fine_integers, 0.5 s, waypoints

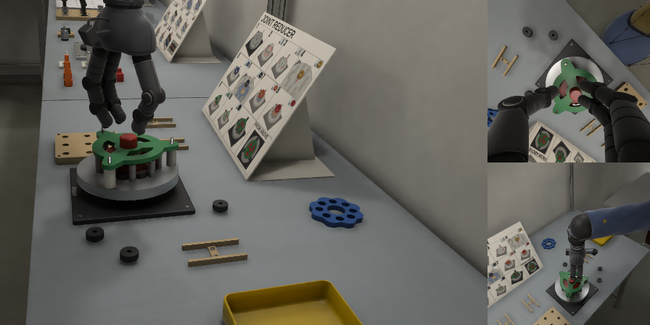R 470 -508 156, 0 -1 -100, -35 94 -1, 35, tips 0 -30 177, 15 28 178, -15 28 178. Base. Camera 141 -1259 450, 56 72 -41, 81 -58 8
46985,-50757,15560,5612,-30856,100,3512,0,-2959,17680,1517,2775,17797,-1517,2831,17849,0,0,0

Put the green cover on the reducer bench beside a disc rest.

48404,-47334,14684,3349,-31241,9,3527,0,-2966,17676,1517,2782,17791,-1517,2883,17842,1,7,5
